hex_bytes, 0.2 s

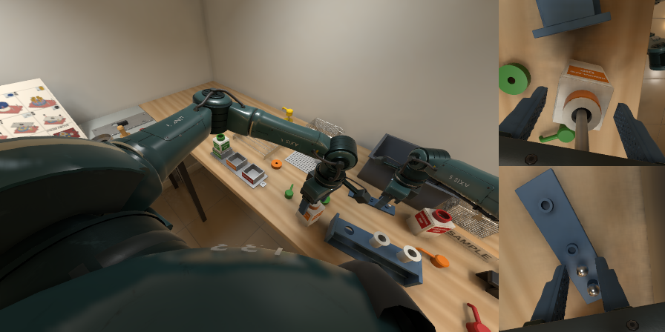R 468 515 312, 0 100 1, 74 0 67, 31. L 195 451 266, -1 100 -1, -86 -1 -51, 76. Base. Camera 540, 0 73 69, 100 0 0

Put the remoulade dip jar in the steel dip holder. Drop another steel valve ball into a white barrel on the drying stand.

800800800800800800B84803806875800800800501800800800
